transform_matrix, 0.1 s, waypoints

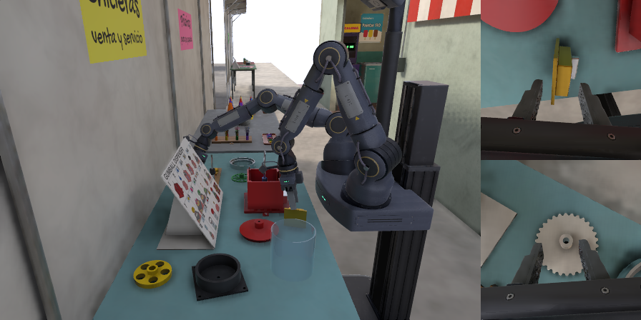R 734 -287 57, 46 31 -83, 56 -83 0, 45. L 294 102 94, -20 6 -98, -29 -96 0, 45. Base. Camera 484 1148 641, 0 -94 -34, -100 1 -2
right matrix: 0.688 0.560 0.463 0.734 0.463 -0.829 0.314 -0.287 0.559 -0.002 -0.829 0.057; gripper: 0.045
left matrix: 0.937 -0.288 -0.199 0.294 -0.282 -0.957 0.062 0.102 -0.209 -0.002 -0.978 0.094; gripper: 0.045
base: 0.000 0.000 0.000

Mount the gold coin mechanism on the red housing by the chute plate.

right matrix: 0.692 0.557 0.460 0.734 0.462 -0.831 0.312 -0.288 0.555 -0.003 -0.832 0.058
left matrix: 0.934 -0.295 -0.200 0.294 -0.288 -0.956 0.061 0.102 -0.210 0.000 -0.978 0.088; gripper: 0.044
base: 0.000 0.000 0.001
